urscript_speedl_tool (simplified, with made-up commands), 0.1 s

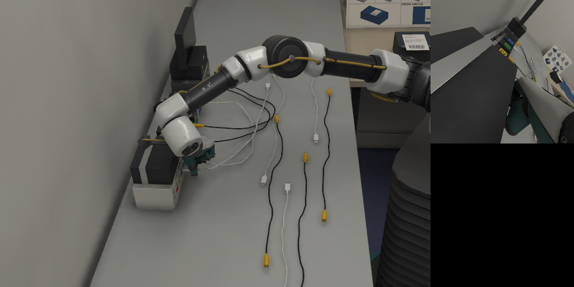R -125 926 1073, 5 100 0, 13 -1 99, 0, tips 16 39 107, 19 52 108, 6 43 69, -10 41 62, -22 39 56. Base. Camera 1815, -5 62 79, 100 8 0

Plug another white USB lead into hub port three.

speedl(in_tool([0.000, 0.000, 0.000, 0.00, 0.00, 0.00]), a=5)
rq_move(254)
set_thumb([0.000, 0.000, 0.000])
set_index([-0.003, -0.009, 0.000])
set_middle([0.000, 0.000, 0.000])
set_ring([0.000, 0.000, 0.000])
set_little([0.000, 0.000, 0.000])
set_base([0.000, 0.000, 0.00])
